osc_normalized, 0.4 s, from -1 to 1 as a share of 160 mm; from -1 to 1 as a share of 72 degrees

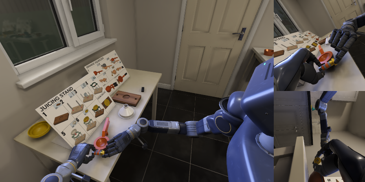R 519 82 42, 61 67 -42, -42 72 55, 14, tips 16 27 124, 16 67 125, 7 45 63, -10 42 56, -22 41 51. L 572 118 45, 12 -50 -86, -43 75 -50, 5, tips 16 -32 124, 16 -59 125, 7 -45 63, -10 -43 56, -22 -42 51. Base. Camera 162 287 671, 49 -66 -57, -81 -58 -3

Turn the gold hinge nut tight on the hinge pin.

[-0.012, 0.008, -0.007, -0.459, -0.264, 0.007, 0.64, -0.001, -0.013, 0.000, -0.007, 0.013, 0.000, 0.000, 0.001, 0.043, 0.001, -0.015, 0.037, -0.004, -0.001, 0.021, 0.000, 0.000, 0.000, 0.000, 0.000, 0.000, 1.00, 0.000, 0.000, 0.000, 0.000, 0.000, 0.000, 0.000, 0.000, 0.000, 0.000, 0.000, 0.000, 0.000, 0.000, 0.000, 0.000, 0.000, 0.000]
